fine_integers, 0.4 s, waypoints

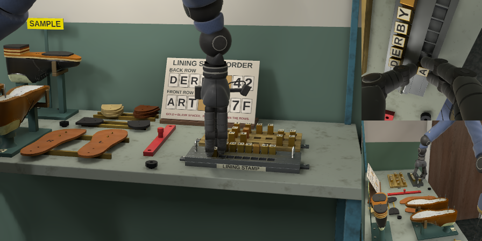R 356 -760 851, 5 0 -100, -100 -7 -5, 10, tips 0 -19 177, 15 8 178, -15 19 178. Base. Camera -1084 -784 1294, 96 7 -25, 7 -100 -1
35634,-76007,85147,-22761,21180,-629,1005,0,-1907,17669,1517,752,17764,-1517,1945,17839,0,0,0

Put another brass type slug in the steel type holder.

35817,-76018,87463,-22813,21606,-23,2556,0,-2586,17670,1517,2165,17766,-1517,2315,17833,2,2,-1
